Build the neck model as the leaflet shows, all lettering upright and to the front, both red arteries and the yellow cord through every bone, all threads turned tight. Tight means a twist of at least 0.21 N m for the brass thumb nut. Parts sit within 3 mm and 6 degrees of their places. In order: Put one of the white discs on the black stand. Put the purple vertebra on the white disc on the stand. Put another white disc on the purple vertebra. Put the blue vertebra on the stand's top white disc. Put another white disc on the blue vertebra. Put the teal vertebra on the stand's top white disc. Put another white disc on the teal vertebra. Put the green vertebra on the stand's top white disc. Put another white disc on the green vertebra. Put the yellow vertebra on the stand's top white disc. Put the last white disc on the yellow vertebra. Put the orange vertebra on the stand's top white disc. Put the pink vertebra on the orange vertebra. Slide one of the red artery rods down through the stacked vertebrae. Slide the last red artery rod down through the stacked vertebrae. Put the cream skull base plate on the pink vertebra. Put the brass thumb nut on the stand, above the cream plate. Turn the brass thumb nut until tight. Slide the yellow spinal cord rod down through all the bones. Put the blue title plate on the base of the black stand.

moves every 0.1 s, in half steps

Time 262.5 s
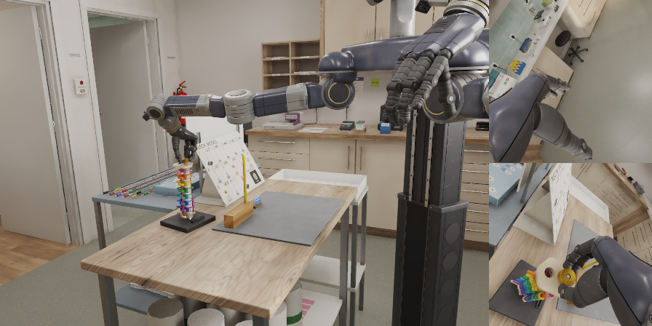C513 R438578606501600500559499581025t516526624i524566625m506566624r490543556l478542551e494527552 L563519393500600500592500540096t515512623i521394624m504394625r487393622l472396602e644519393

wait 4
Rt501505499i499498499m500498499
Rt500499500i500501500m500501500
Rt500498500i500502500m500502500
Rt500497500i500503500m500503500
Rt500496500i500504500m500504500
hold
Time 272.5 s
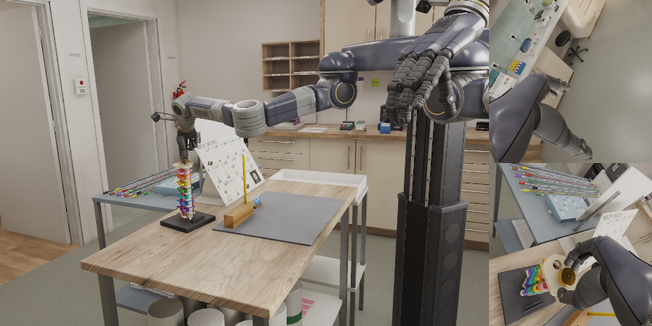C513 R438578606500600499476501597038t515520624i524573625m507573625r490540566l479539560e501533526 L563519393500600500592500540096t515512623i521394624m504394625r487393622l472396602e644519393

R503498502500420500500
R502500504502420501500e496482502
R502500504502418501500e493516522
R502500504501418498500e491540541
R502500501500410500500
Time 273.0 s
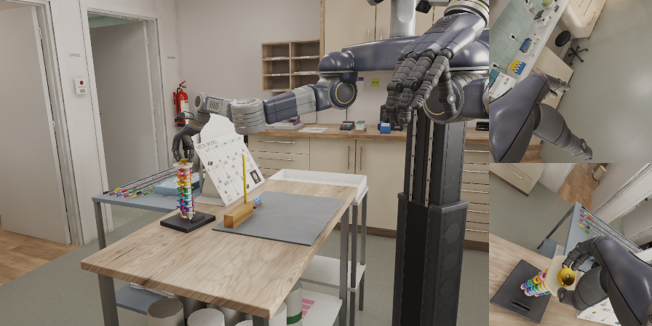C513 R439578606500600500420500560038t515520624i524573625m507573625r490540566l479539560e500533529 L563519393500600500592500540096t515512623i521394624m504394625r487393622l472396602e644519393

R502502501498402499500
R502500501498396499500
R502500501497392500500
R502500501497392500500
R503500502497394500500e495482613
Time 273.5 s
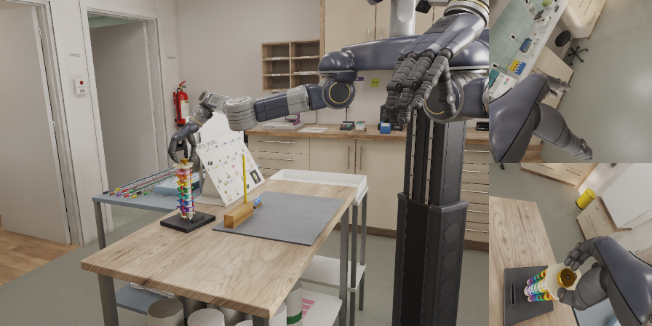C513 R438578606500600501405500470038t515520624i524573625m507573625r490540566l479539560e495532553 L563519393500600500592500540096t515512623i521394624m504394625r487393622l472396602e644519393

R506500502498404499500
R506498499498416499500
R506498499498426499500
R504500501499440502500
R504500501499454502500
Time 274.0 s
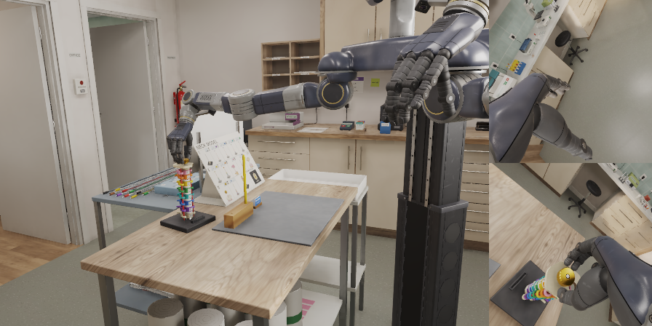C513 R438578607500600501457501410038t515520624i524573625m507573625r490540566l479539560e498528579 L563519393500600500592500540096t515512623i521394624m504394625r487393622l472396602e644519393

R504498498498474499500
hold
R503498500
hold
Rt500504500i500497500m500495500
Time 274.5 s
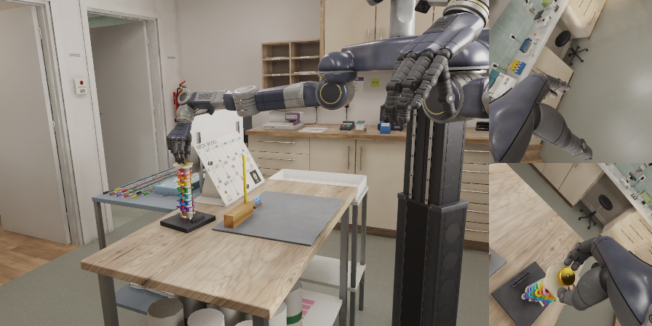C513 R438578607501600500472500404038t515520624i524573625m507573625r490540566l479539560e500526587 L563519393500600500592500540096t515512623i521394624m504394625r487393622l472396602e644519393

Ri500496500
Rt500504500m500495499
Rt500504500i500496500m500494499
Ri500496500m500495500
Rt500501500m500501500
Ri499501500m500499500
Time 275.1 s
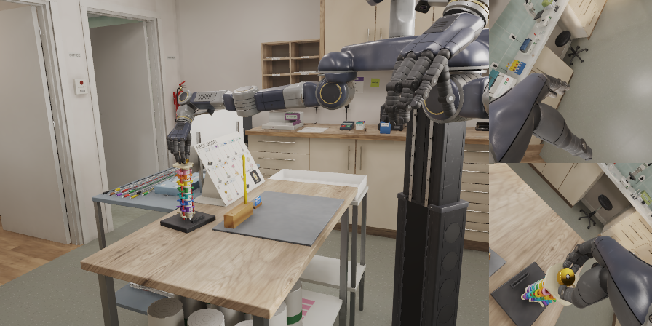C513 R438578606500600500472500404027t515525624i524567625m507566626r490540566l479539560e500526587 L563519393500600500592500540096t515512623i521394624m504394625r487393622l472396602e644519393

Rt501507499i499498500m500496499r500500499l500500499
Rt501514497i499495499m499492498r500500497l500500497
hold
R503498500502502501500t501513497i499493498m500492497r500500497l501500497
R503498500502518501500r500500497l501501497
R503500500500536500500
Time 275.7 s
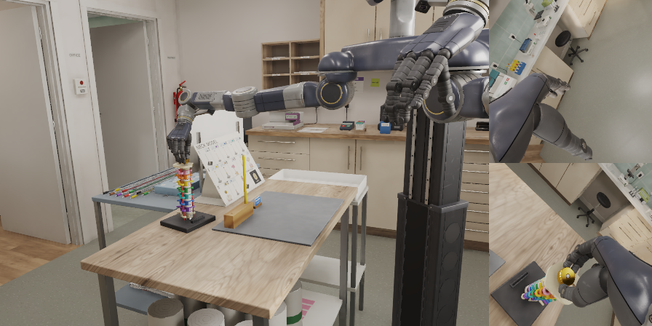C513 R438578607500600500467500406024t515527624i524567625m507566625r490540562l479539556e499527582 L563518393500600500592500540096t515512623i521394624m504394625r487393622l472396602e644519393

R504500498500554500500r500500497l500500498e478518419
R504500498500566500500r500500497l500500498
R503500500500576500500t501515496m499492497l500500498
R503498500500586500500t502517495i499493498m499491496r500501497l500501498e493510403
R503498500500594500500t503519494i499492498m499490496
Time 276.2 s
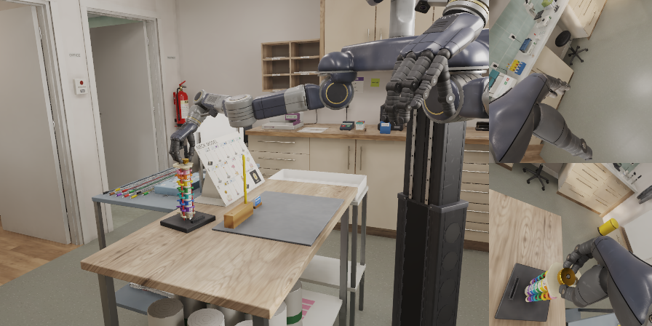C513 R438579606500600500416500446024t514527624i524566625m506566625r490540558l479540552e495531558 L563518393500600500592500540096t515512623i521394624m504394625r487393622l472396602e644519393

R503500500501596498500t503518495l500501499
R501500498501598498500r500501499l500501499e515512400
R501498498503598500500
R503498500503596500500e524512417
R502500501500590500500r499501499
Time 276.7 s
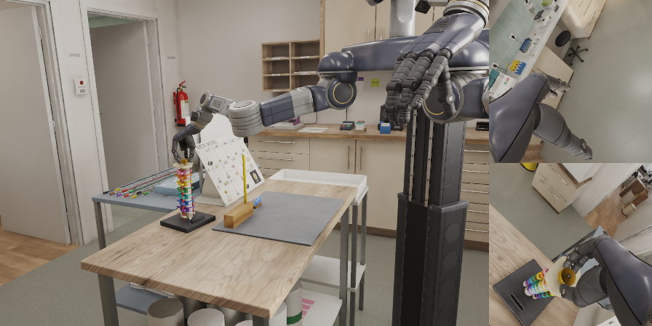C513 R439579606500600500406500534024t514527624i524566625m506566625r490542557l478541551e499535533 L563519393500600500592500540096t515512623i521394624m504394625r487393622l472396602e644519393

R502500501500586500500e520504452
R501498498501584498500
R500500500501582498500
R500500500501584498500
R500498500501586498500
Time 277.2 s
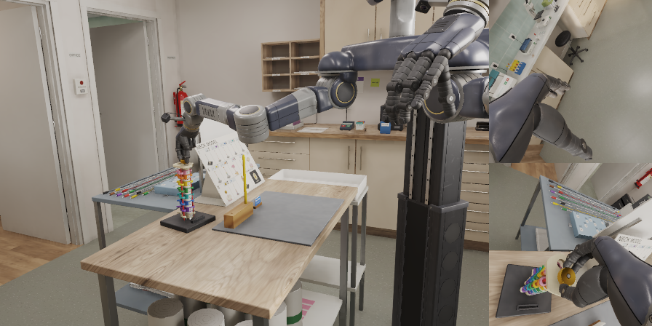C513 R439579606500600499460501591024t514528624i524567625m506566625r490542556l478542551e503538526 L563519393500600500592500540096t515512623i521394624m504394625r487393622l472396602e644519393

R500500500501590498500e483496538
R500500500500594500500
R502500501500590500500
R502500501500576500500
R502500501498566499500
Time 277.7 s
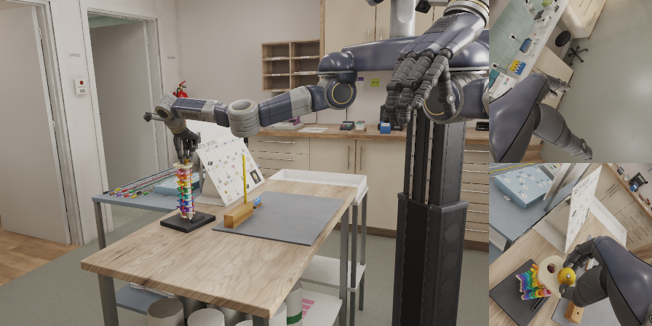C513 R438579606500600500533500594024t514528624i524567625m506566625r490542556l478542551e496534542 L563519393500600500592500540096t515512623i521394624m504394625r487393622l472396602e644519393

R502500501498558499500
R502500501500548500500
R504500501499532502500t502514496m500491497r500501500
R506498499499514502500t503516496m500490497
Rt503518495i498491498
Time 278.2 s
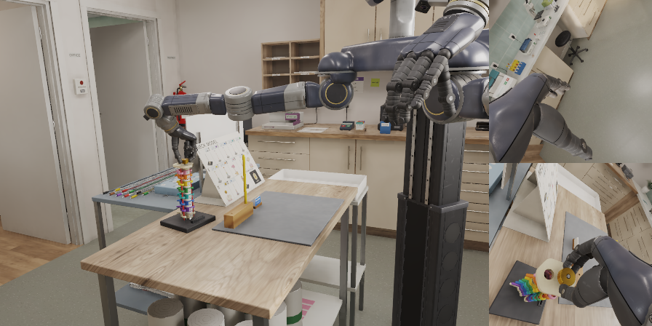C513 R438579606500600500570500572024t514527624i524566625m506566625r490543556l478542551e494526563 L563519393500600500592500540096t515512623i521394624m504394625r487393622l472396602e644519393

Rt502512497i499494499m500493498
hold
R504500501
hold
Rt501506499i499497499m500497499
Rt501500500i500501500m500501500
Rt500499500i500502500m500502500
Rt500498500i500503500m500503500
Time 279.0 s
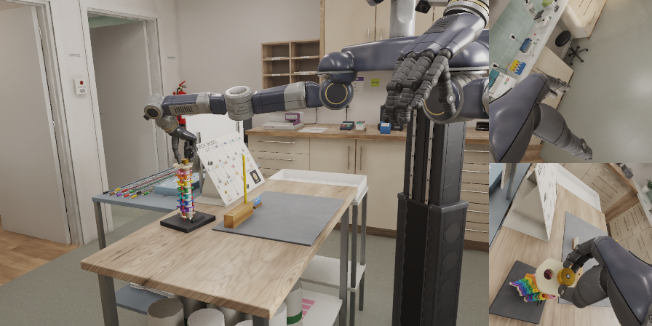C513 R438579606500600500570500571028t515525624i524568626m506567626r490543556l478542551e494526564 L563519393500600500592500540096t515512623i521394624m504394625r487393622l472396602e644519393

Rt500496500i500504500m500504500
Rt500494500i500505500m500506500r500499502l500499501
R504498501t500496500r500497504l500499503
Rr500498506l501497504
Rr500500504l501499505
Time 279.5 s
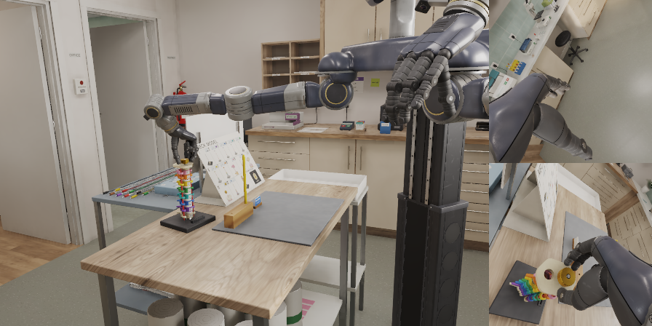C513 R438579606500600500570500571038t515520624i524574626m506574626r490540561l478539554e494526564 L563519393500600500592500540096t515512623i521394624m504394625r487393622l472396602e644519393

Rr500500503
Rr500500502l500500503
Rr500500502
R503500500499490502500r500500502l500500502
R503498500499476502500r500500502
R504498498500468500500e504524424
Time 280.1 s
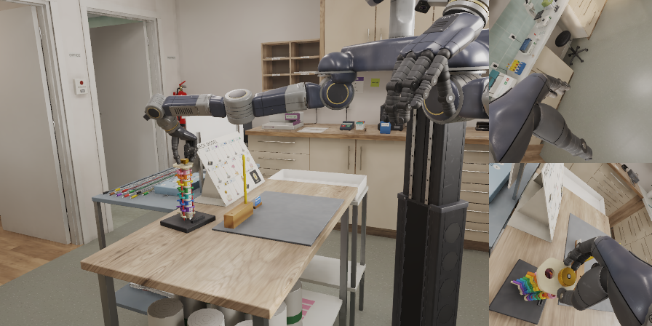C513 R438579606500600499564501577039t515520624i524574626m506574626r490541565l478539559e494529556 L563518393500600500592500540096t515512623i521394624m504394625r487393622l472396602e644519393

R504498498500458500500
R504500501500440500500
R504500501502428501500e522534411
R504498501502420501500
R504498501503412500500
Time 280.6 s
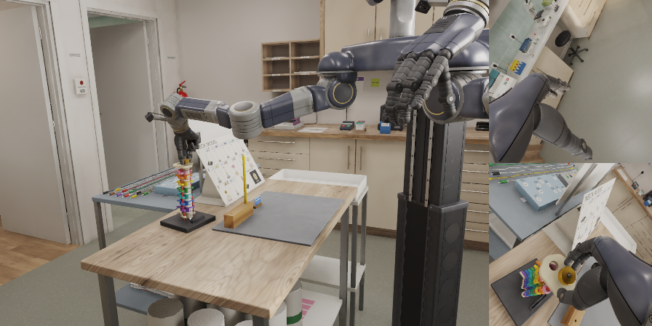C513 R438579606500600499510501599039t515520624i524574626m506574626r490541565l478539559e499536533 L563519393500600500592500540096t515512623i521394624m504394625r487393622l472396602e644519393

R503496502503408500500
R502498504500410500500e513488464
R503500505500412500500e504494488
R505500504500412500500e502532517
R503500505500410500500e501564547
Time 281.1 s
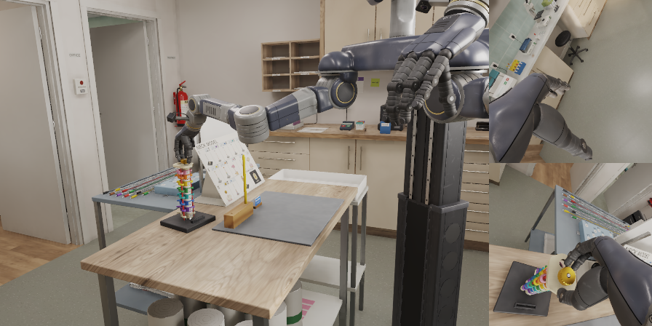C513 R439578606500600500438501579039t515520624i524574626m506574626r490541565l478539559e503540527 L563519393500600500592500540096t515512623i521394624m504394625r487393622l472396602e644519393

R500500503500404500500e492548565
R502502501500396500500
R502502501497390500500
R502500501497388500500
R502500501497386500500e481472608
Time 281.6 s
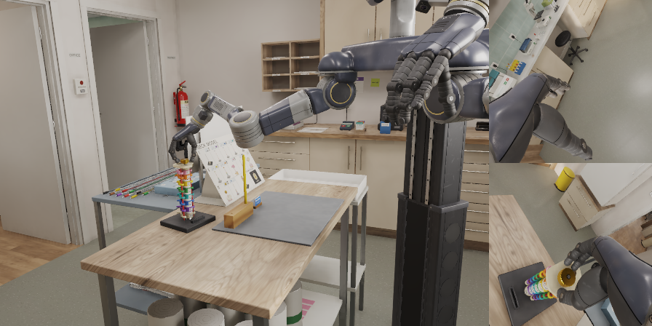C513 R438579606500600501400500495039t515520624i524574626m506574626r490541565l478539559e498544548 L563519393500600500592500540096t515512623i521394624m504394625r487393622l472396602e644519393

R503500500498386499500
R504498501498396499500
R507500501498414499500
R506500499498428499500
R506500499498436499500
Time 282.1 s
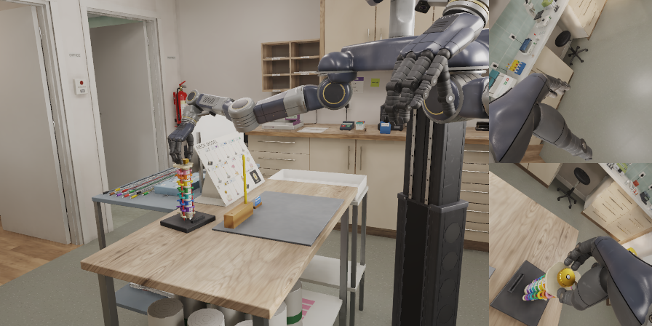C513 R438579606500600501450501413039t515520624i524574626m506574626r490541565l478539559e498535575 L563519393500600500592500540096t515512623i521394624m504394625r487393622l472396602e644519393

R504498501497448500500
R504498501497462500500
R507498498500478500500
hold
R504500495500498500500
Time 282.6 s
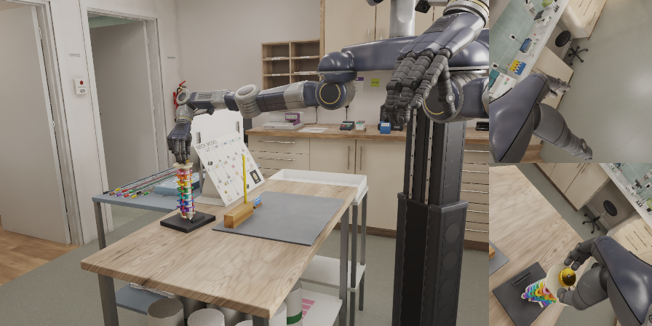C513 R439579606500600501479501402039t515520624i524574626m506574626r490541565l478539559e502526590 L563518393500600500592500540096t515512623i521394624m504394625r487393622l472396602e644519393

hold
hold
Rt500505500i500494500m500494500
R504498501
Rt500505500i500494500m500494500
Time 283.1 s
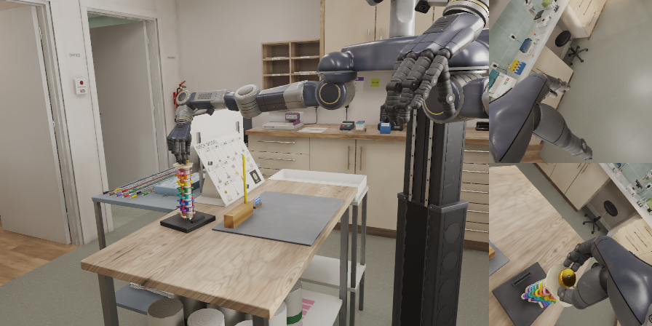C513 R439579606500600500479501402031t515523624i524569626m506569626r490541565l478539559e502526591 L563519393500600500592500540096t515512623i521394624m504394625r487393622l472396602e644519393

Rt500504500i500494500m500494500
Rt500504500i500494500m500499499
Rt500499500i500494500
Rt500506499i499498499m500496498
Rt501513497i499495498m500492498r500500498l501500498
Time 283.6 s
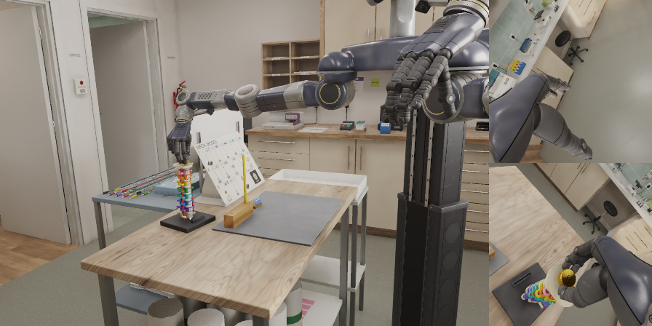C513 R439579606500600500479500402026t515525625i524565626m506567625r490541565l478539559e502526591 L563519393500600500592500540096t515512623i521394624m504394625r487393622l472396602e644519393

Rt501515496m500492498r500500497
Rt501515496i499493498l501501497
R503498500499504502500m500492497r500500497
R503498500499518502500r500500497l501500498
R503498500500530500500l500500498
